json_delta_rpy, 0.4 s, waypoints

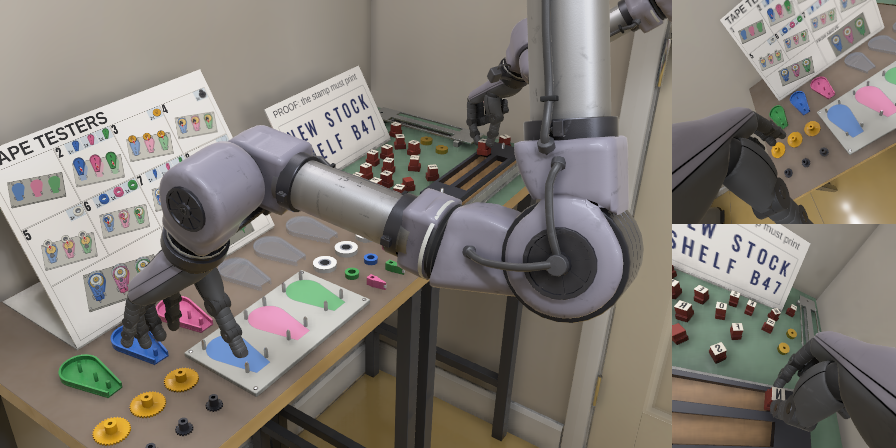R 214 -504 69, -8 15 -99, 81 -57 -15, 4, tips 14 33 124, 21 58 125, 5 45 62, -12 43 56, -28 40 50. L 338 334 167, -19 1 -98, -96 21 19, 96, tips 15 12 123, 26 -105 124, 5 -106 125, -16 -106 122, -40 -102 103. Base. Camera -74 888 708, 35 -79 -51, -92 -39 -2

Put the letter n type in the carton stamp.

{"right": {"position": {"x": -1.9, "y": -0.4, "z": -7.7}, "rotation": {"roll": -1.5, "pitch": -5.5, "yaw": 0.1}, "grip": 0.00, "thumb": {"thumb_x": 2.6, "thumb_y": 11.6, "thumb_z": -3.1}, "index": {"index_x": -1.0, "index_y": -11.7, "index_z": -3.8}, "middle": {"middle_x": 0.0, "middle_y": -0.8, "middle_z": 0.6}, "ring": {"ring_x": 0.1, "ring_y": 0.0, "ring_z": -0.1}, "little": {"little_x": 0.3, "little_y": -0.3, "little_z": 0.2}}, "left": {"position": {"x": 0.2, "y": 0.2, "z": 0.1}}, "base": {"forward": 0.0, "left": 0.1, "turn_left": 0.0}}
